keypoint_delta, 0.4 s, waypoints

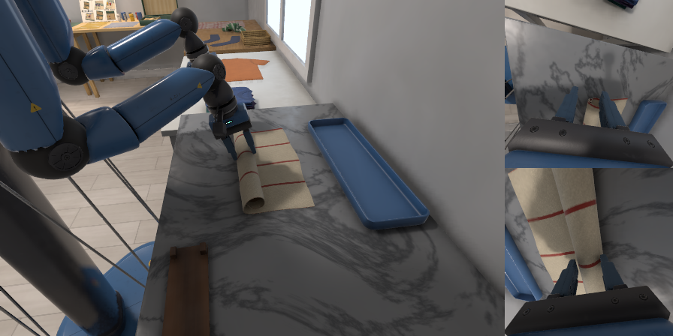R -35 397 574, 29 96 4, -95 29 -12, 43. L -125 338 815, 29 95 4, 95 -30 12, 40. Base. Camera 446, -2 62 78, 100 3 0

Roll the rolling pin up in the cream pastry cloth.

R562486508501500499501500500 L500500500 B500500500
